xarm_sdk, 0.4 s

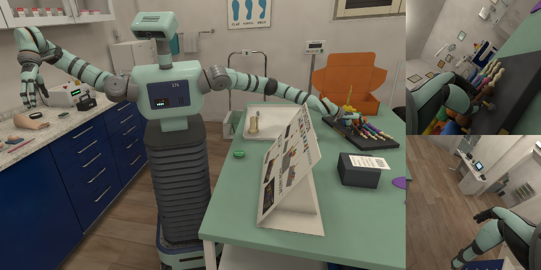R 391 -401 396, 0 0 -100, 100 0 0, 81, tips 13 -10 103, 18 89 104, 3 90 105. L 210 881 46, 1 44 -90, -24 -87 -43, 13, tips 13 -27 104, 17 -53 106, 3 -51 105. Base. Camera 1216 57 600, -90 7 -44, 11 99 -8
right.set_servo_cartesian([391.3, -400.9, 396.1, 180.0, -0.2, 90.0])
right.set_gripper_position(850)
right.move_thumb(12.6, -10.4, 103.3)
right.move_index(17.8, 89.0, 104.3)
right.move_middle(3.4, 89.6, 105.3)
left.set_servo_cartesian([210.1, 880.8, 46.4, -154.6, 5.5, -12.9])
left.set_gripper_position(134)
left.move_thumb(12.9, -26.8, 104.0)
left.move_index(17.4, -52.8, 105.6)
left.move_middle(3.3, -51.4, 104.5)
base.move(0.0, 0.0, 0.0)

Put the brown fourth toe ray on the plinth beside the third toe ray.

right.set_servo_cartesian([391.3, -400.4, 396.3, 179.9, -0.2, 90.0])
right.move_thumb(12.6, -10.3, 103.3)
left.set_servo_cartesian([209.6, 874.3, 54.9, -154.7, 5.4, -12.9])
left.set_gripper_position(149)
left.move_thumb(13.0, -26.2, 104.1)
left.move_index(17.4, -52.3, 105.6)
left.move_middle(3.2, -54.4, 105.5)
base.move(0.0, 0.1, 0.0)
